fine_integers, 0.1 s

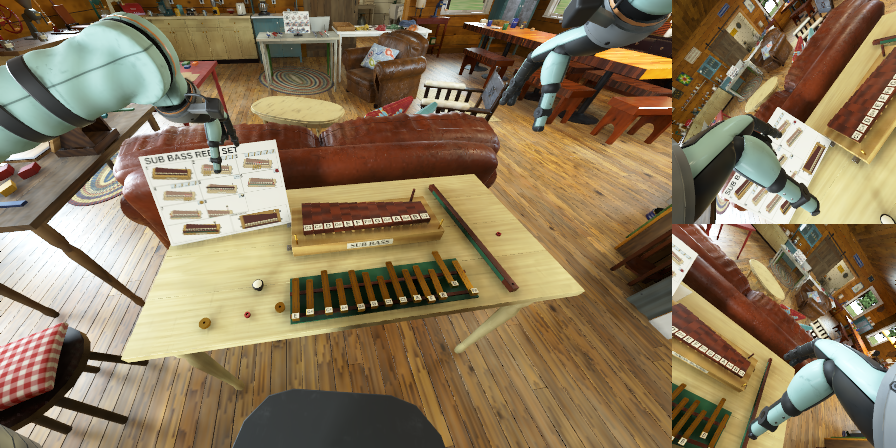R 494 -251 1310, 0 -1 -100, 100 0 0, 81, tips 13 -10 103, 18 89 104, 3 90 105. L 511 255 1206, 0 -1 -100, -100 0 0, 61, tips 13 11 103, 13 -89 104, 5 -37 62. Base. Camera 100 16 1450, 69 4 -72, 6 -100 1
49354,-25085,131002,22146,22172,-33,8060,1260,-1035,10330,1784,8898,10428,338,8962,10529,51081,25548,120625,22194,-22168,79,6095,1275,1062,10321,1311,-8889,10390,474,-3698,6230,0,0,0

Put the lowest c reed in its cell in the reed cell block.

49591,-25928,130767,22201,22212,24,8060,1258,-1031,10331,1785,8896,10429,337,8961,10529,51303,24788,120744,22219,-22202,-19,6065,1272,1031,10332,1344,-8905,10423,473,-3654,6303,843,-3871,254
